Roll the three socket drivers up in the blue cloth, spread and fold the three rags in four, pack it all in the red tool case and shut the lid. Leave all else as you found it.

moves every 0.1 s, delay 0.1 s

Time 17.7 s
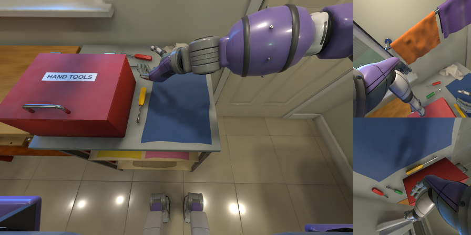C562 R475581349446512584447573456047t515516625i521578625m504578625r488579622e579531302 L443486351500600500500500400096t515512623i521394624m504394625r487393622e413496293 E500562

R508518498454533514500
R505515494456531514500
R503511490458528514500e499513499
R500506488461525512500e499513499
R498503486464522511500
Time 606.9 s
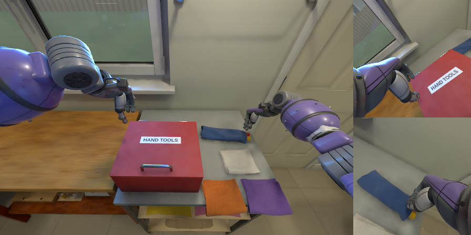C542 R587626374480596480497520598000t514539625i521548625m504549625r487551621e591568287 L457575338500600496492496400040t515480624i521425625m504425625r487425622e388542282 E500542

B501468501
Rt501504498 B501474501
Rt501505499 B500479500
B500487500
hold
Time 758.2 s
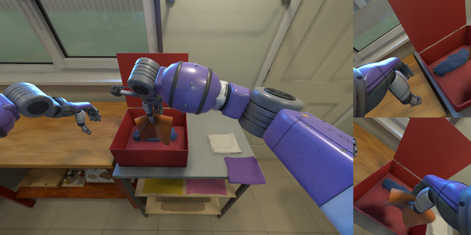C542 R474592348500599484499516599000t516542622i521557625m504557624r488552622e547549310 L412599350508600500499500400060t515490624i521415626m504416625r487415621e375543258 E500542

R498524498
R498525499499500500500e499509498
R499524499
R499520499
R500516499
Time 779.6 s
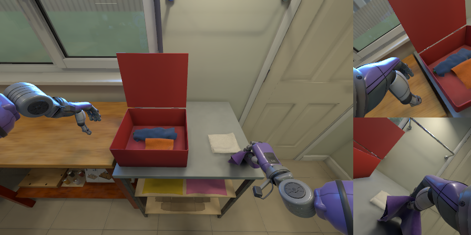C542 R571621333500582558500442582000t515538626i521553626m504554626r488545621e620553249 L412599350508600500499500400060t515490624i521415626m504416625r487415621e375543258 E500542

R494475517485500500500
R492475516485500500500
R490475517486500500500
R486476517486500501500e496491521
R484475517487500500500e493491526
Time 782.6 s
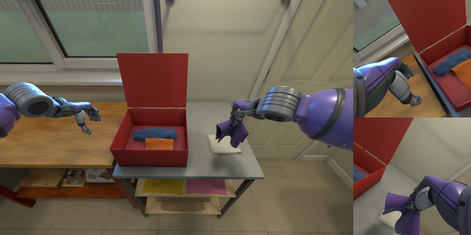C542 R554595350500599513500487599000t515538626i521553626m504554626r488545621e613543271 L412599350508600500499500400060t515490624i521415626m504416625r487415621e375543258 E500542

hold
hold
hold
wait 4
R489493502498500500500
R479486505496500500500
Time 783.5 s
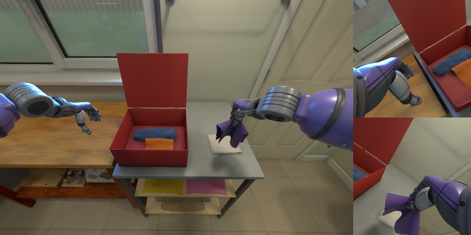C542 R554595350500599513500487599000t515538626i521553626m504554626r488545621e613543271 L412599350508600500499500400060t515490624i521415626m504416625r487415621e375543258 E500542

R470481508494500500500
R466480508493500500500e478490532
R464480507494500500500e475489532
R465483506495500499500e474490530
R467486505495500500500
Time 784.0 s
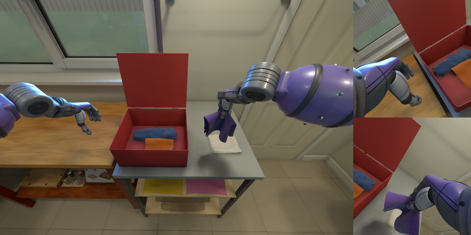C542 R540586352500600503500497600000t515538626i521553626m504554626r488545621e604539285 L412599350508600500499500400060t515490624i521415626m504416625r487415621e375543258 E500542

R468490503495499500500
R469491503496499500500
R470493502497499500500
R470493502497499500500
R470494502497498500500
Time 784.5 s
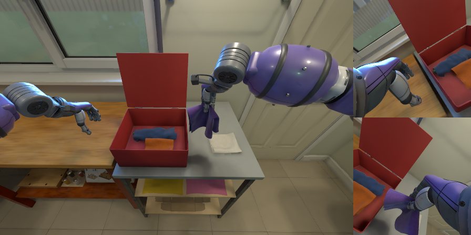C542 R523580354500600495499505600000t515538626i521553626m504554626r488545621e591536296 L412599350508600500499500400060t515490624i521415626m504416625r487415621e375543258 E500542

R471496501497498500500
R471498501497498500500e475495513
R471499500497499500500e475494512
R471500499497499500500
R471501498497498500500
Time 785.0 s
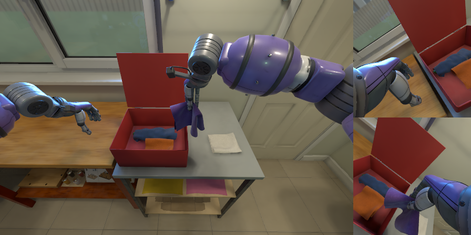C542 R508578355501599489496511599000t515538626i521553626m504554626r488545621e578534304 L412599350508600500499500400060t515490624i521415626m504416625r487415621e375543258 E500542

R471501497497498500500
R472501497497498500500
R473502497497498500500
R475502497497498500500
R476503497497498500500
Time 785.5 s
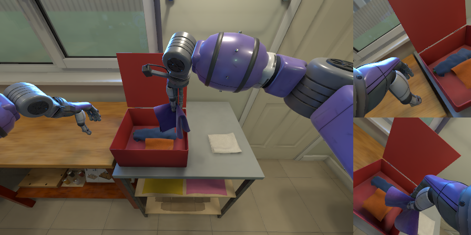C542 R493579353501599484493516598000t515538626i521553626m504554626r488545621e565534309 L412599350508600500499500400060t515490624i521415626m504416625r487415621e375543258 E500542

R478504497498498500500
R480506498498498500500
R481508499
R482511499498498500500e483502502
R483513499
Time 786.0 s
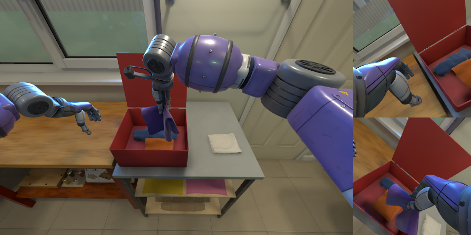C542 R482582352502598479489521597000t515538626i521553626m504554626r488545621e554536310 L412599350508600500499500400060t515490624i521415626m504416625r487415621e375543258 E500542

R485514499499498500500
R489515499499498500500
R492515499498498500500
R496516499
R497519498499499500500
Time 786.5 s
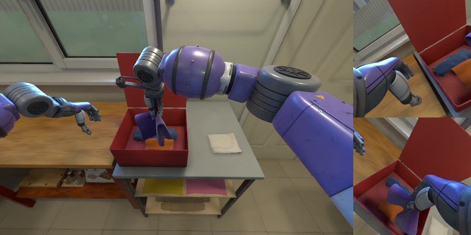C542 R475589351503597477486524596000t515538626i521553626m504554626r488545621e547539311 L412599350508600500499500400060t515490624i521415626m504416625r487415621e375543258 E500542

R499521498499499500500
R499522498498498500500
R499523499
R499522499499499500500
R500519499
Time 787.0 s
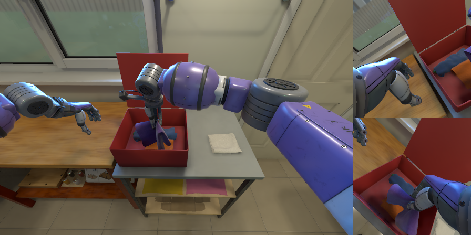C542 R474600350504596474484526595000t515538626i521553626m504554626r488545621e546545310 L412599350508600500499500400060t515490624i521415626m504416625r487415621e375543258 E500542

R500514499499499500500
R500508499e499500500
hold
hold
hold
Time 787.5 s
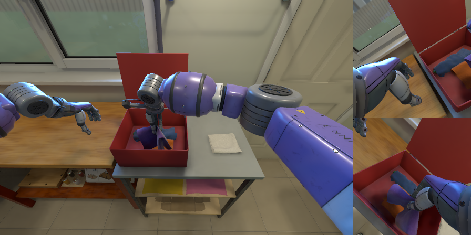C542 R474606350505596473483528595000t515538626i521553626m504554626r488545621e546547310 L412599350508600500499500400060t515490624i521415626m504416625r487415621e375543258 E500542

hold
hold
hold
hold
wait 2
R502504499500498499500
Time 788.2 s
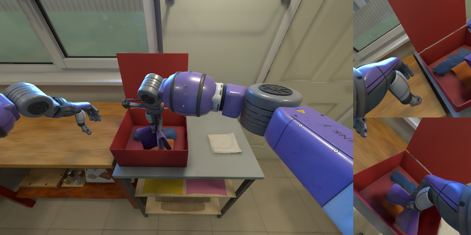C542 R474606349505596473483528595000t515538626i521553626m504554626r488545621e546547310 L412599350508600500499500400060t515490624i521415626m504416625r487415621e375543258 E500542

R503509498499495499500
R505513497498493500500
R506513497498493500500
R506513496498493500500
R504511495499494499500
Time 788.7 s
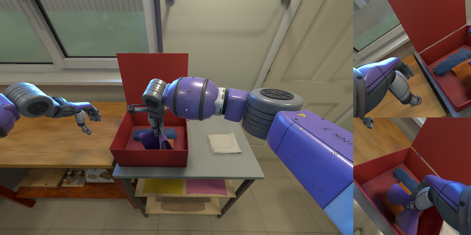C542 R476611348508595471474530592000t515538626i521553626m504554626r488545621e548550309 L412599350508600500499500400060t515490624i521415626m504416625r487415621e375543258 E500542

R504508493499495499500
R504506492498496500500
R504505491498497500500
R503505489498497500500
R503504489499497499500
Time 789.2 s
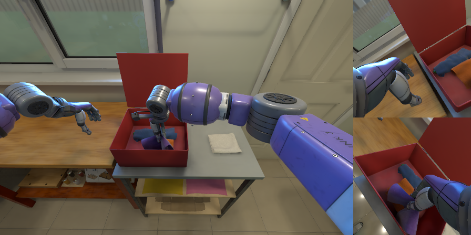C542 R478615344511595470467532589000t515538626i521553626m504554626r488545621e550552309 L412599350508600500499500400060t515490624i521415626m504416625r487415621e375543258 E500542

R503503490499498499500
R503502491
R502502493499499500500
R501501496
hold
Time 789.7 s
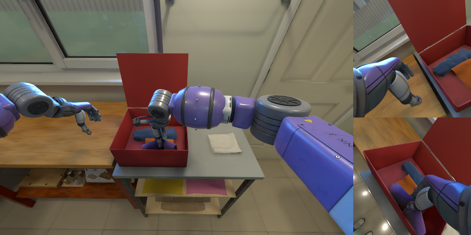C542 R479616340513594469464534587000t515538626i521553626m504554626r488545621e553553308 L412599350508600500499500400060t515490624i521415626m504416625r487415621e375543258 E500542

hold
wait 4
R500503500
R499507500
R499510501499500499500
R500510501499501499500
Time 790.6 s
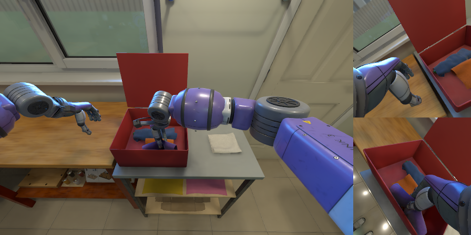C542 R479618339513594468465534587000t515538626i521553626m504554626r488545621e553554308 L412599350508600500499500400060t515490624i521415626m504416625r487415621e375543258 E500542

R500510501
R499510502499501500500
R499509504499501500500
R499508505499502500500
R498507507500502500500
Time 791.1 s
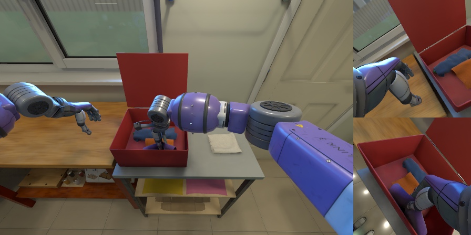C542 R479623341513593466467536587000t515538626i521553626m504554626r488545621e551557308 L412599350508600500499500400060t515490624i521415626m504416625r487415621e375543258 E500542

R497506509500503500500
R497506510500503500500
R497506510499503500500
R497508511499503500500
R497509512499503499500
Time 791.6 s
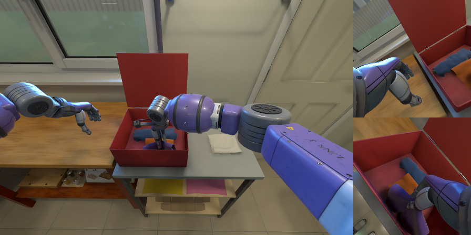C542 R477626345511593464471537588000t515538626i521553626m504554626r488545621e546558307 L412599350508600500499500400060t515490624i521415626m504416625r487415621e375543258 E500542

R497510512499503499500
R497510512500504500500
R498509511500504500500
R498506508
R499504505500501500500
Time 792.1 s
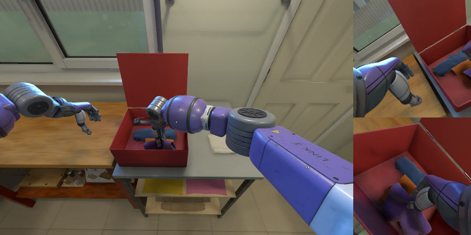C542 R476631351510592462477539589000t515538626i521553626m504554626r488545621e539560306 L412599350508600500499500400060t515490624i521415626m504416625r487415621e375543258 E500542

hold
hold
hold
hold
R499502503
R498504507
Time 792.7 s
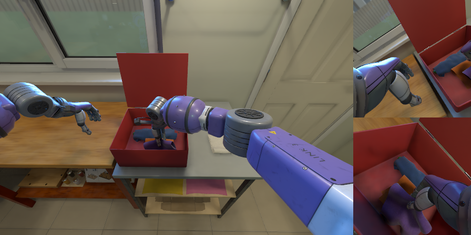C542 R476632352510592462477539589000t515538626i521553626m504554626r488545621e537561306 L412599350508600500499500400060t515490624i521415626m504416625r487415621e375543258 E500542

R497507509500501500500
R498507510501501500500
R498507509502501500500
R498506509
R499506508502501501500
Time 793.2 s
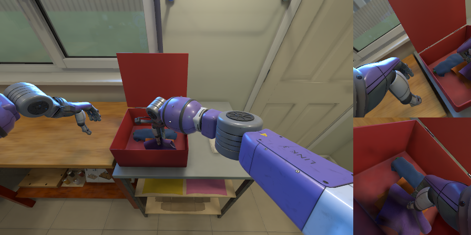C542 R475635357509593463478538590000t515538626i521553626m504554626r488545621e532562305 L412599350508600500499500400060t515490624i521415626m504416625r487415621e375543258 E500542

R498505507502501501500
R499505506503501500500
R499504506503501500500
R499504505503501501500
R499503504
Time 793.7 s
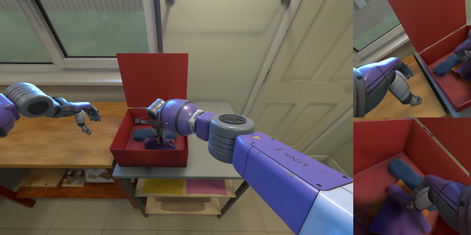C542 R474638360508594467480534592000t515538626i521553626m504554626r488545621e528563304 L412599350508600500499500400060t515490624i521415626m504416625r487415621e375543258 E500542

hold
hold
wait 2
R500500500500499500500
R500500500500498500500t501519493i499488495m500494497r500502500
R500500500500498500500t500506497i500499499m500501499r499510501
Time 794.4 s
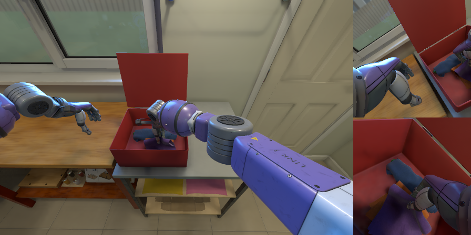C542 R474639361507595468479533592000t515538626i521553626m504554626r488545621e527563303 L412599350508600500499500400060t515490624i521415626m504416625r487415621e375543258 E500542

R500500499500498500500t500503499i500500499m500499499r499508501
R500500499500497500500t500496499i500506499m500505499r500508500
Rt500499499i500502499m500501499r500504500
R500499500500498500500t500493499i500508499m500507500r500508500
R500498500t500498500i500502500m500502500r500505501
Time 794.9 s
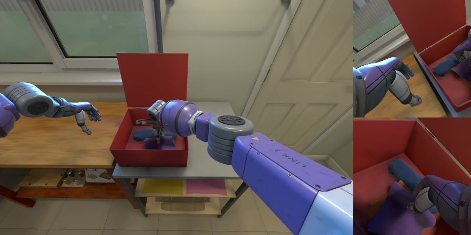C542 R474639361509595469476533591005t515537624i521557625m504557625r488555621e528563303 L412599350508600500499500400060t515490624i521415626m504416625r487415621e375543258 E500542

R500496500500499500500t500493500i500506500m500506500r500508500
R499495500500499500500t500497500i500502500m500502500r500504500
R499495500t500492500i500507500m500508500r500508500
R500495501501500500500t500498500i500502500m500502500r500502500e504494503
R501495502t500494500i500506500m500506500r500506500
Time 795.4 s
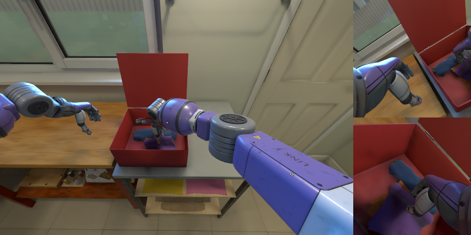C542 R474637361509595469474533591019t515530624i521564625m504564625r487564621e528563304 L412599350508600500499500400060t515490624i521415626m504416625r487415621e375543258 E500542

R500494502502501501500t500498500i500502500m500502500r500502500
R500492501502501501500t500496500i500504500m500504500r500504500
R501490501502501501500
R501486500503502501500t500497500i500503500m500502500r500503500
R501483500504504501500m500502500
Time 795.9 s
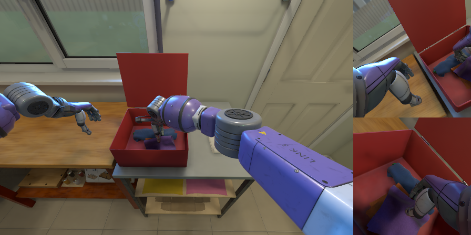C542 R474633362508596472475529592030t515525624i521569625m504570625r487570622e532560306 L412599350508600500499500400060t515490624i521415626m504416625r487415621e375543258 E500542

R501480499505505501500
R502482499504505501500
R501489500
hold
R500500500500500500500
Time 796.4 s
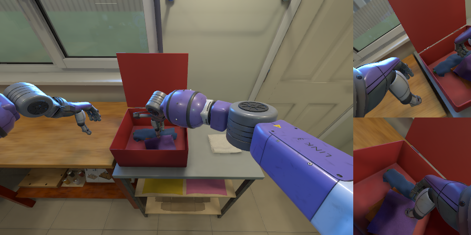C542 R474625362504597478481522596034t515523624i521571625m504572625r487572622e539557308 L412599350508600500499500400060t515490624i521415626m504416625r487415621e375543258 E500542

hold
hold
R502489499501502500500
R505478499502503500500
R509470500503504501500
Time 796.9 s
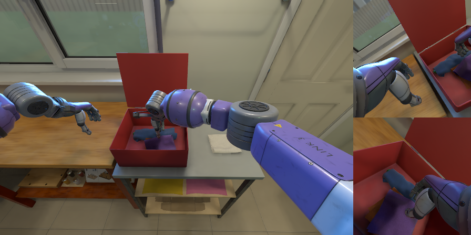C542 R475623362504598479482522596034t515523624i521571625m504572625r487572622e540556308 L412599350508600500499500400060t515490624i521415626m504416625r487415621e375543258 E500542

R512470500503504501500e519482505
R515471500503504500500
R517476499503504500500t500501500r500499500
R525481500503504500500t501500500i500499500m500499500
R533487500502504500500
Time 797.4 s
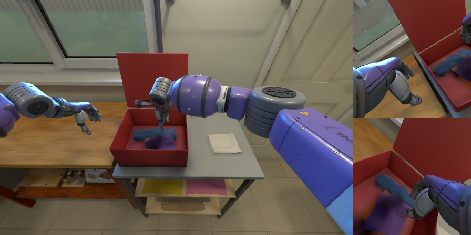C542 R481609362502599484489516598033t515523624i521571625m504572625r487572622e550548310 L412599350508600500499500400060t515490624i521415626m504416625r487415621e375543258 E500542

R542490500501504500500
R546491500501504500500e541493492
R544493500501503500500e538493491
R536496500501502500500e530495491
R521498500
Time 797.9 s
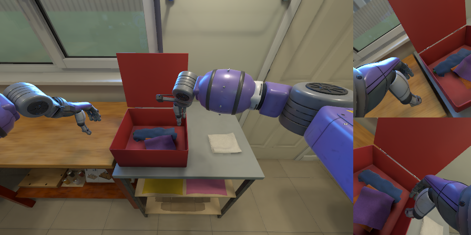C542 R501603362501599488495512599032t515523624i521570625m504571625r487571622e569545307 L412599350508600500499500400060t515490624i521415626m504416625r487415621e375543258 E500542

hold
R500500500
hold
R503501500
R515503500500501500500
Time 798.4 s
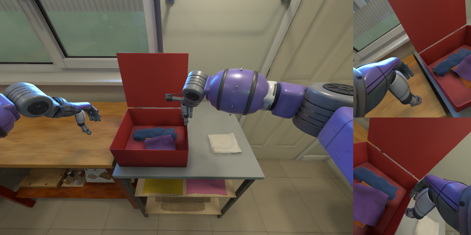C542 R507603362501599488496512599032t515523624i521570625m504571625r487571622e573544305 L412599350508600500499500400060t515490624i521415626m504416625r487415621e375543258 E500542

R528507499
R539510499500501500500
R546513498500501500500
R547515498500502500500e532503481
R547517498e529502480
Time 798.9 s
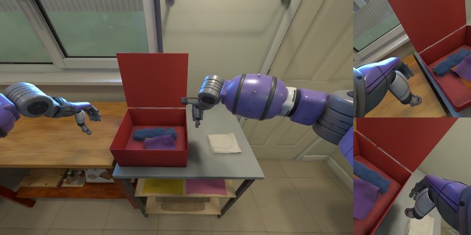C542 R522606362501599488498512599032t515523624i521570625m504571625r487571622e584546300 L412599350508600500499500400060t515490624i521415626m504416625r487415621e375543258 E500542

R543518497e525503481
R540518497499501500500
R535521498
R531522499
R528525498
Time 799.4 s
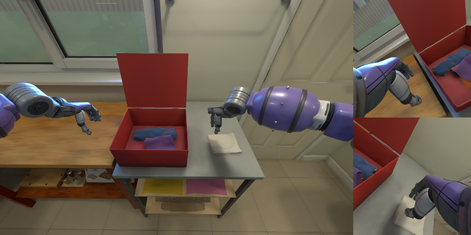C542 R543616360500599488500512599032t515523624i521570625m504571625r487571622e597548290 L412599350508600500499500400060t515490624i521415626m504416625r487415621e375543258 E500542

R526526497
R524527498499500500500
R522528498
R516525499
R511522499e499505499
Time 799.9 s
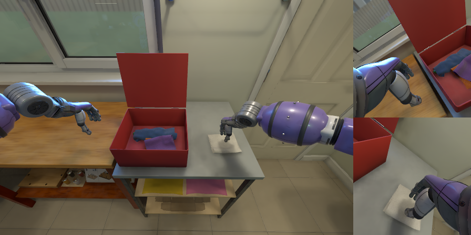C542 R557630359500599486500514599032t515523624i521570625m504571625r487571622e600553285 L412599350508600500499500400060t515490624i521415626m504416625r487415621e375543258 E500542

R507520499
R503516500
R502514500
R502511500
hold
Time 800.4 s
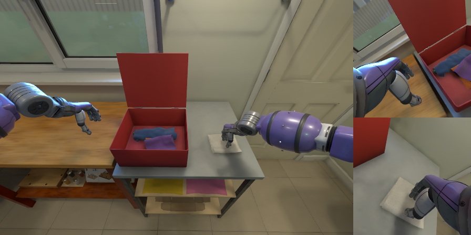C542 R560639359500599486500514599032t515523624i521570625m504571625r487571622e600557285 L412599350508600500499500400060t515490624i521415626m504416625r487415621e375543258 E500542

R500502500
hold
hold
R500503500
R500507500
R500510500
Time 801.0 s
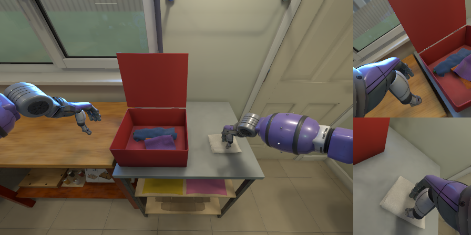C542 R561641359500599487500513599032t515523624i521570625m504571625r487571622e599558285 L412599350508600500499500400060t515490624i521415626m504416625r487415621e375543258 E500542

R499510500
R500507500
R500505500
R500503498
R500502496
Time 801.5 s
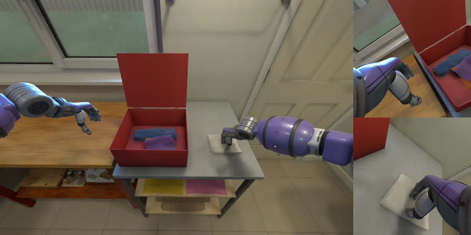C542 R561645359500599487500513599032t515523624i521570625m504571625r487571622e598560285 L412599350508600500499500400060t515490624i521415626m504416625r487415621e375543258 E500542

R500501492
R501501489
R501501486
R500501483
R500501480
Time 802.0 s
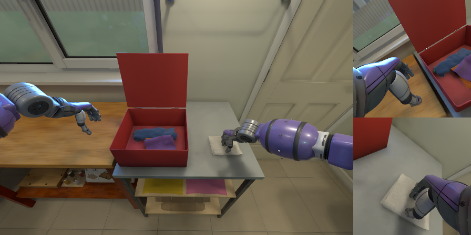C542 R561645355500599487500513599032t515523624i521570625m504570625r487571622e600560283 L412599350508600500499500400060t515490624i521415626m504416625r487415621e375543258 E500542

R500501478
R501501479
R501501482
R500502490
hold
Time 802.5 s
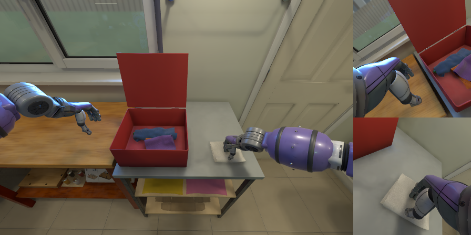C542 R561645345500599487500513599032t515523624i521570625m504570625r487571622e605559277 L412599350508600500499500400060t515490624i521415626m504416625r487415621e375543258 E500542

hold
R500501493
R500501487
R500501482e507496493
R500502480
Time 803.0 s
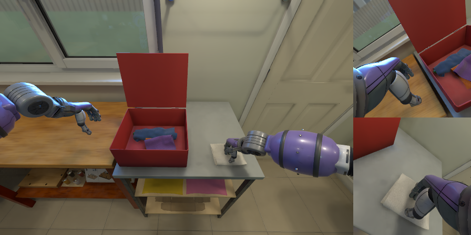C542 R561645341500599487500513599032t515523624i521570625m504570625r487571622e606559275 L412599350508600500499500400060t515490624i521415626m504416625r487415621e375543258 E500542

R500502478
R501502476
R501502475
R501502475m501500500
R500502477
